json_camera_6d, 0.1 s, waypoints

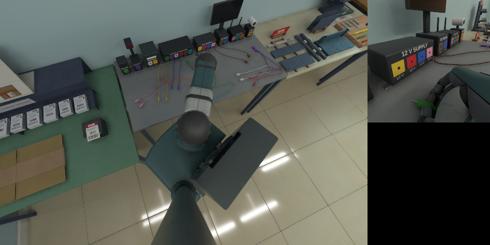R 152 -519 1174, -39 -19 90, 79 -57 22, 0, tips 18 35 106, 19 56 108, 6 44 68. Base. Head -46 69. Camera 903, 0 -36 -93
{"arm": {"position": [0.152, -0.519, 1.174], "rotation": [-0.470, -0.797, -0.379, 0.789, -0.572, 0.223], "gripper": 0.000, "thumb": [0.018, 0.035, 0.106], "index": [0.019, 0.056, 0.108], "middle": [0.006, 0.044, 0.068]}, "base": [0.000, 0.000, 0.000], "head": [-0.806, 1.200]}

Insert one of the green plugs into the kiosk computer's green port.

{"arm": {"position": [0.152, -0.519, 1.174], "rotation": [-0.470, -0.797, -0.380, 0.789, -0.572, 0.224], "gripper": 0.000, "thumb": [0.019, 0.044, 0.101], "index": [0.020, 0.047, 0.103], "middle": [0.006, 0.043, 0.067]}, "base": [0.000, 0.000, 0.001], "head": [-0.804, 1.200]}
